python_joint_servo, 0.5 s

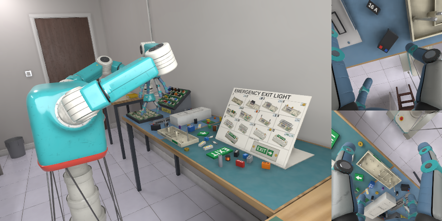R joints 109 36 -70 91 111 -98 -10, 418 -39 305, 0 0 -100, 0 100 0, 126, tips 0 -73 123, 72 0 123, 0 72 123, -72 0 123. L joints 108 57 -116 88 -64 63 -22, 523 281 128, -1 0 -100, 47 -88 0, 86, tips 0 50 123, 96 0 109, 0 -50 123, -96 0 109. Torso joints 377. Base. Camera -19 -1034 486, 43 87 -25, 88 -47 -11
right.servo_j([1.908, 0.631, -1.219, 1.581, 1.933, -1.703, -0.173])
right.gripper.move(0.126)
right.move_thumb(0.000, -0.073, 0.123)
right.move_index(0.072, 0.000, 0.123)
right.move_middle(0.000, 0.072, 0.123)
right.move_ring(-0.072, 0.000, 0.123)
left.servo_j([1.887, 0.999, -2.032, 1.542, -1.110, 1.097, -0.389])
left.gripper.move(0.086)
left.move_thumb(0.000, 0.050, 0.123)
left.move_index(0.096, 0.000, 0.109)
left.move_middle(0.000, -0.050, 0.123)
left.move_ring(-0.096, 0.000, 0.109)
torso.move(0.377)
base.move(0.000, 0.000, 0.000)

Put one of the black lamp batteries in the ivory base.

left.servo_j([1.815, 0.945, -2.032, 1.491, -1.134, 1.046, -0.388])
left.gripper.move(0.077)
left.move_thumb(0.000, 0.045, 0.123)
left.move_middle(0.000, -0.046, 0.123)
